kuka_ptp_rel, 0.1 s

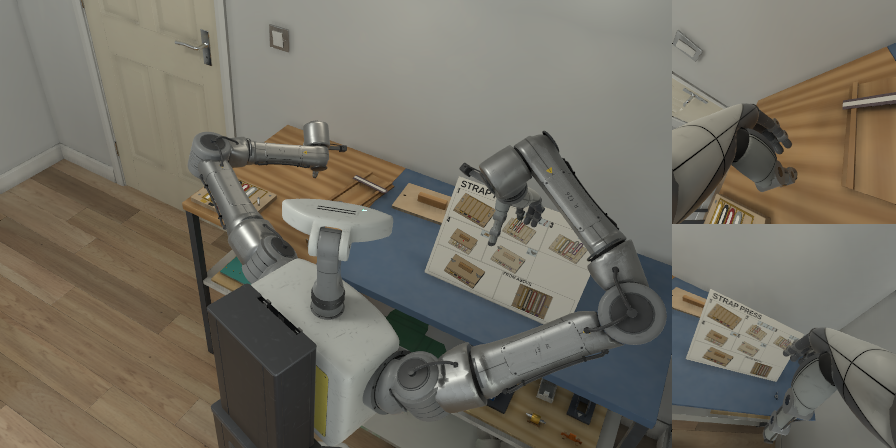R joints 116 65 -61 105 -85 102 -110, 482 -120 404, -1 0 -100, 100 -5 -1, 104, tips 9 -10 133, 25 112 135, 7 113 135, -11 113 131. L joints 59 97 -70 106 58 -70 83, 590 637 102, -4 6 -100, -66 -75 -2, 30, tips 15 -28 135, 25 -74 136, 7 -74 135, -10 -43 71. Torso joints 580. Base. Camera -507 -574 1258, 54 54 -65, 73 -68 4

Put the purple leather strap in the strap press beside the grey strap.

L: PTP_REL {A1 0.75, A2 -2.73, A3 0.64, A4 -2.92, A5 1.02, A6 2.50, A7 -5.77}
